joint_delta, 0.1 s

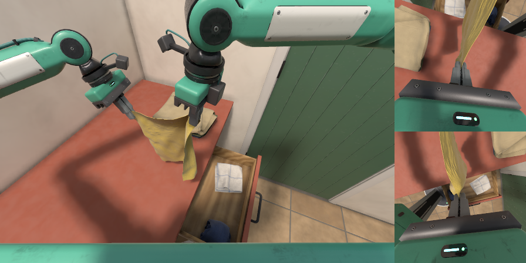R joints 115 23 -86 118 112 -84 34, 409 6 1180, 5 12 -99, 88 -48 -1, 2. L joints 96 58 -83 114 113 -83 -50, 506 207 1108, -7 -37 -93, -96 29 -5, 2. Torso joints 655. Base. Head 0 48. Camera 134 1 1444, 67 0 -75, 0 -100 0

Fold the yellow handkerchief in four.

R482517497531481509469498 L525484494520479461526498 B500500500 E500500
